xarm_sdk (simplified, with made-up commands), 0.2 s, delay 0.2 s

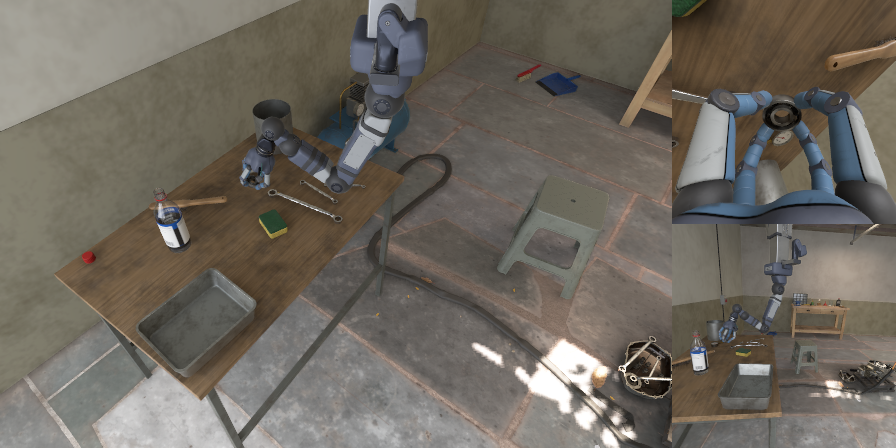R -36 -432 870, -3 -40 -92, -56 -75 35, 40, tips 0 -30 147, 27 0 146, 0 26 146, -30 0 146. Base. Camera 1064 21 1892, -67 -10 -73, -14 99 0
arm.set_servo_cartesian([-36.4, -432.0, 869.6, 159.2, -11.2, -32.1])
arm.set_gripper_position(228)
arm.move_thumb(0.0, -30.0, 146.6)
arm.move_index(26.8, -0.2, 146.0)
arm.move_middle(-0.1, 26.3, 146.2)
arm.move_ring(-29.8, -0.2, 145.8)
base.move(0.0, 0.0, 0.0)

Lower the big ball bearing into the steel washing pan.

arm.set_servo_cartesian([-26.7, -432.8, 893.1, 153.9, -13.6, -29.6])
arm.set_gripper_position(143)
arm.move_thumb(0.0, -18.4, 142.8)
arm.move_index(13.4, 0.5, 140.5)
arm.move_middle(0.2, 10.5, 139.7)
arm.move_ring(-16.2, -0.1, 141.1)
base.move(0.0, 0.1, 0.0)
